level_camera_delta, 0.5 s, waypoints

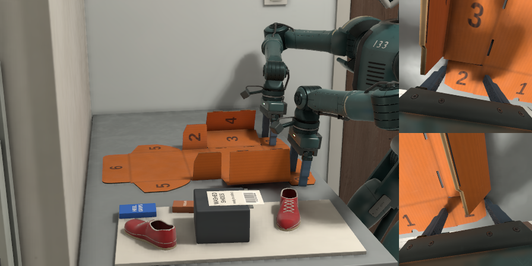R 211 585 1833, -7 100 -7, -13 6 99, 86. L 252 585 1517, -10 99 4, -14 -5 99, 86. Base. Camera 600, 0 30 96, 100 1 0

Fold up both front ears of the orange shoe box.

R501474491498500500499 L499474509502500500499 B500500500
